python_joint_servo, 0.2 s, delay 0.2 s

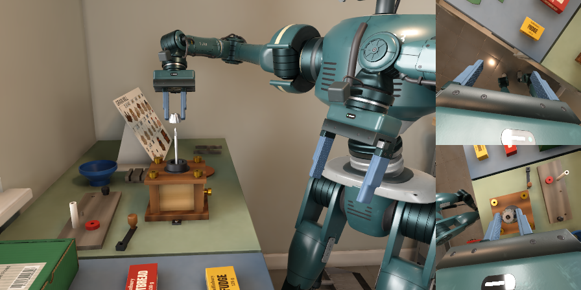R joints 80 110 -74 124 -67 72 -38, 320 -398 269, 29 35 -89, 77 -64 0, 32. L joints 88 40 -84 136 -105 90 75, 351 92 232, 30 -11 -95, -34 -94 0, 102. Torso joints 437. Base. Camera 845 333 444, -66 -70 -28, -73 68 0
right.servo_j([1.394, 1.914, -1.285, 2.157, -1.171, 1.258, -0.660])
right.gripper.move(0.032)
left.servo_j([1.544, 0.703, -1.472, 2.374, -1.836, 1.562, 1.310])
left.gripper.move(0.102)
torso.move(0.437)
base.move(0.000, 0.000, 0.000)

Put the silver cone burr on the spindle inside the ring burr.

right.servo_j([1.362, 1.920, -1.342, 2.166, -1.200, 1.182, -0.685])
right.gripper.move(0.021)
